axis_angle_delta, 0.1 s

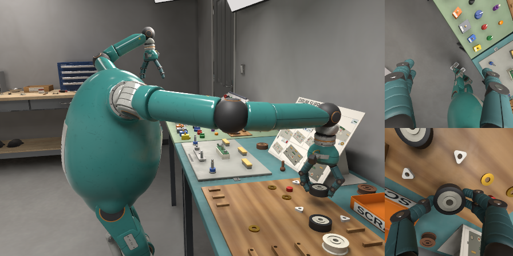R 527 -511 52, -1 1 -100, -46 89 1, 48, tips 0 -33 144, 12 33 146, -12 33 146. L 249 542 349, 5 2 -100, 65 -76 2, 126, tips 0 75 145, 12 -74 147, -12 -74 147. Base. Camera -123 -1192 469, 32 92 -24, 94 -34 -2

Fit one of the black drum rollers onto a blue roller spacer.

right position: -0.6 3.5 3.9; rotation: 0.17 0.86 0.48 0.2; gripper: 3.3; thumb: 0.0 2.6 -0.8; index: 0.0 -2.1 -0.5; middle: 0.0 -2.1 -0.5
left position: 0.0 0.0 -0.1; rotation: -0.15 0.99 -0.06 0.1
base: 0.0 0.0 0.0
